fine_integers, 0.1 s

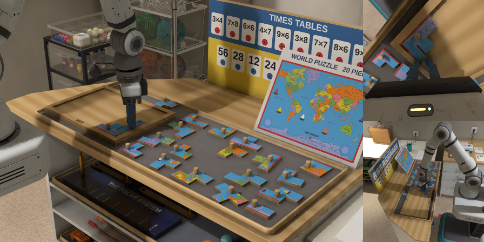R 454 -30 40, 0 0 -100, 56 83 0, 22. Base. Camera -355 -1034 667, 63 64 -44, 71 -71 0
45365,-2987,3995,-9148,-30031,21,2232,0,0,0

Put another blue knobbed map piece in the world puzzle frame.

45381,-2985,5471,-9148,-30032,22,2232,0,0,2
